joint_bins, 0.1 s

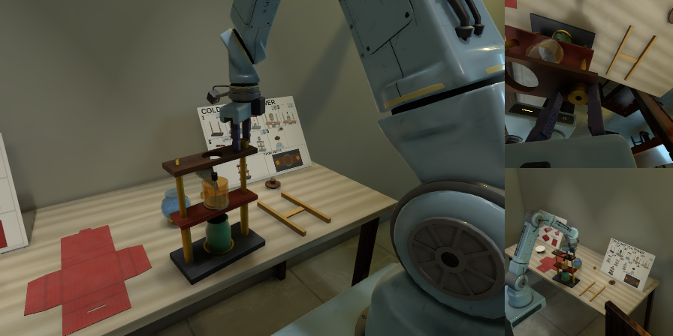R joints -5 27 -13 108 -6 53 120, 534 -35 273, 1 0 -100, 57 -82 1, 41. Torso joints 559. Camera -17 282 477, 78 -48 -40, -52 -85 -1

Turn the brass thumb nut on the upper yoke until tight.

128 127 128 127 127 130 127 144 128
